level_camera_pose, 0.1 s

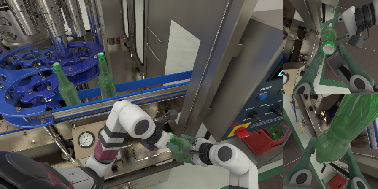R 167 579 297, -42 74 53, 34 -41 85, 77. L 92 486 262, 51 84 15, 64 -26 -72, 42. Head 29 43. Camera 1591, 0 68 73, 100 0 0
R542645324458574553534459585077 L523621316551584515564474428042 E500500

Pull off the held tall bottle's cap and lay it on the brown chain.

R542644324458574553534458584069 L524621315549586514565476428038
